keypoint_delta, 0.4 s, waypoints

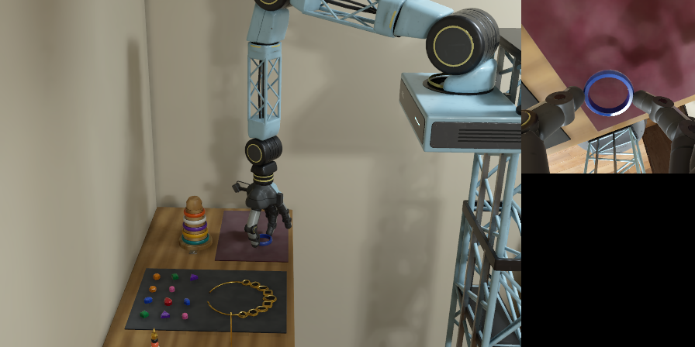R 11 1003 1898, -1 100 0, 52 0 85, 55, tips 0 -39 176, 30 104 172, 0 39 178, -30 104 172. Camera 1059, 0 39 92, 100 0 0

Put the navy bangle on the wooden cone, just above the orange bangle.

R443426515509500512492500488t500504499i500499500m500494499r500499500
